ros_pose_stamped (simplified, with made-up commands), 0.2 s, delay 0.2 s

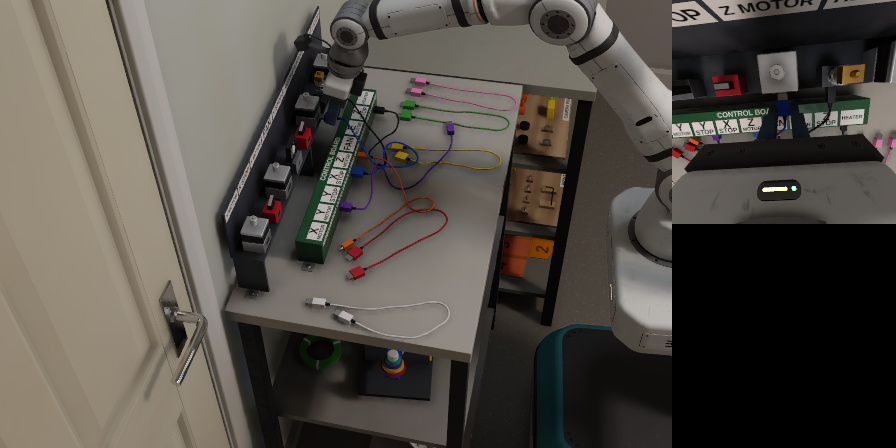R 721 -120 110, 23 -2 -97, -11 -99 0, 18. Base. Camera 438 1260 1314, 14 -66 -73, -99 -15 -6
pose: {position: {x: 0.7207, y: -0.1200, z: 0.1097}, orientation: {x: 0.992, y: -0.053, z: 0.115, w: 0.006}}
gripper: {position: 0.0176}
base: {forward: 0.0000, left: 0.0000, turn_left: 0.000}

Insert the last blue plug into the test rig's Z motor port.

pose: {position: {x: 0.7253, y: -0.1200, z: 0.1096}, orientation: {x: 0.992, y: -0.053, z: 0.113, w: 0.007}}
gripper: {position: 0.0000}
